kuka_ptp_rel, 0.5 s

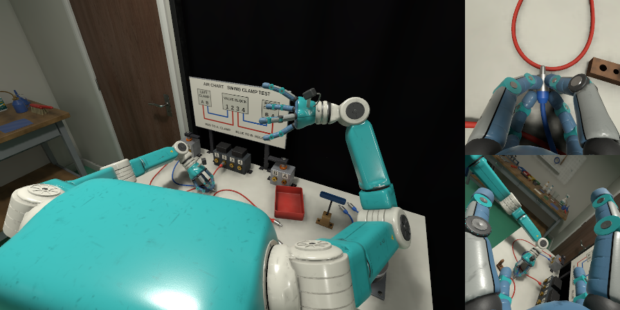R joints 52 43 -3 104 123 -71 68, 425 -139 450, -5 100 -7, 99 4 -14, 126, tips 0 -73 123, 72 0 123, 0 72 123, -72 0 123. L joints 61 25 -50 40 -71 79 -138, 552 112 19, -19 -70 -68, -81 -28 51, 17, tips 0 13 123, 9 0 123, 0 -18 122, -18 0 122. Torso joints 488. Base. Camera -183 -222 719, 80 24 -55, 27 -96 -4

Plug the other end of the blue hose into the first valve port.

L: GRIP(11.6)
L: SET_thumb({thumb_x 0.0, thumb_y -6.1, thumb_z -1.3})
L: SET_index({index_x -1.2, index_y 0.0, index_z -1.7})
L: SET_middle({middle_x 0.0, middle_y 4.0, middle_z -1.6})
L: SET_ring({ring_x 4.0, ring_y 0.0, ring_z -1.1})
